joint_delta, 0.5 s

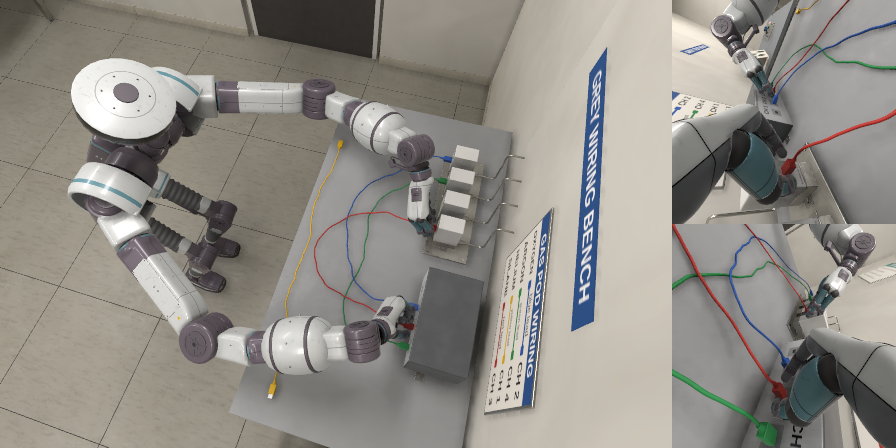R joints 108 36 -46 63 91 -70 -86, 1012 -268 64, 57 2 -82, 0 100 3, 17, tips 22 32 153, 23 84 155, 9 53 89. L joints 116 25 -61 65 89 -61 -69, 1014 51 86, 55 -4 -83, 1 100 -4, 17, tips 22 -32 153, 23 -84 155, 9 -53 89. Torso joints 276. Base. Camera 927 -596 1321, -15 41 -90, 96 29 -2

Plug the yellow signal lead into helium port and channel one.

R487554494599481519596499t500500500i499500499m500502504 L500556492614451505624499t500500500i499500500m500499504 B500500500
